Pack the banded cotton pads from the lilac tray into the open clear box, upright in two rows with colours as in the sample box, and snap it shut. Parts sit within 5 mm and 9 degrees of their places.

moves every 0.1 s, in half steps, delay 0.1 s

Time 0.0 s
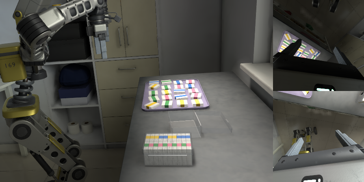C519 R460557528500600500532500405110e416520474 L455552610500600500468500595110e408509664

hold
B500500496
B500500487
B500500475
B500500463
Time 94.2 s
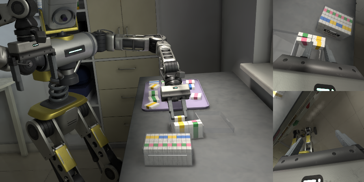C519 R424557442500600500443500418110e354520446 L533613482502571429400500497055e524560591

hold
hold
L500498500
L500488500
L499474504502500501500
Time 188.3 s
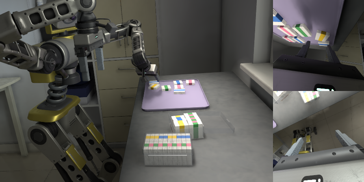C519 R463557455500600500476500403110e397520434 L516616621533572561411501546055e494545652

L498504503
hold
L500500500
hold
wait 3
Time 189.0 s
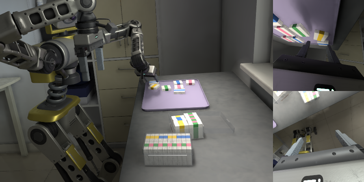C519 R463557455500600500476500403110e397520434 L515617621533571562412501547055e494545652

hold
L500498500502500501500
hold
L501500498
hold
L500506500
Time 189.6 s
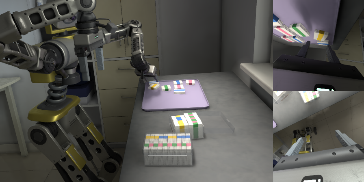C519 R463557455500600500476500403110e397520434 L515617621533571563412500547055e494545651

L499518502
L498528503
L499536504498498499500
L500538503e508510489
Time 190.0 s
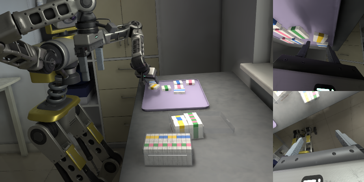C519 R463557455500600500476500403110e397520434 L515621622533571563411500547055e495548650

L500532500500500500500e509508487
L500522500500502500497
L500516500500500500500
L500508500
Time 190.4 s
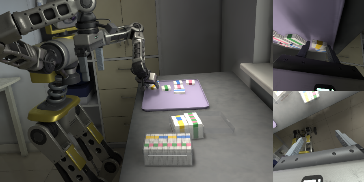C519 R463557455500600500475500403110e397520434 L515628622533571562411500546055e497550648

hold
L500500500
L500500500500500500484
hold
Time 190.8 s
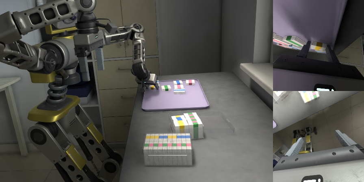C519 R463557455500600500476500403110e397520434 L515628622533571563411500546049e497550648

hold
hold
hold
hold
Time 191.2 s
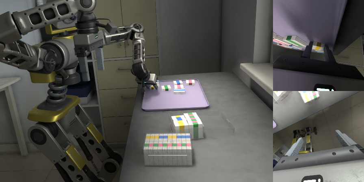C519 R463557455500600500476500403110e397520434 L515628622533571563411500546038e497550648

L500488500
L500474500
L500450493497500500500
L502432480492498501500
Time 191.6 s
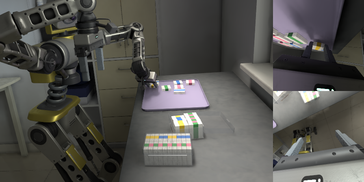C519 R463557455500600500476500403110e397520434 L515622621533571562411501546037e495547650

L507432453482494504500
L511438429473492507500
L513444416467492508500
L513448416465492507500
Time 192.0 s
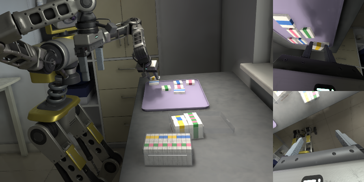C519 R463557455500600500475500403110e397520434 L517608607526583549409505541037e495540649

L513456416465490507500
L512462415465490507500e510482475
L513470413467492508500e513484472
L513476413465492507500
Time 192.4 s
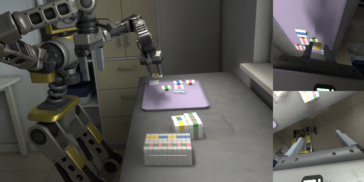C519 R463557455500600500476500403110e397520434 L520599589518594527406509533037e497536644

L513484416465492507500
L512490418465492507500
L513494421468492507500
L512496422468492507500
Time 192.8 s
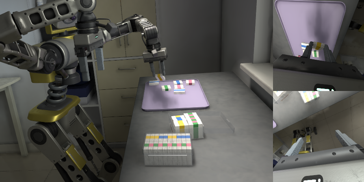C519 R463557455500600500476500403110e397520434 L523596570512599503404511524037e500538639

L513500421468492507500
L512502418468490507500
L511502417465492507500
L513502416465492507500e511522478
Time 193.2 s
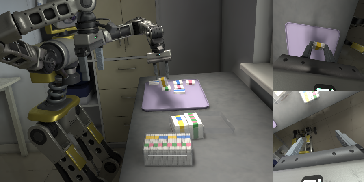C519 R463557455500600500476500403110e397520434 L525597552507598479402510515037e503543633

L513506416465490507500e510520475
L512506415465490507500
L512508415465492507500
L512508415465492507500
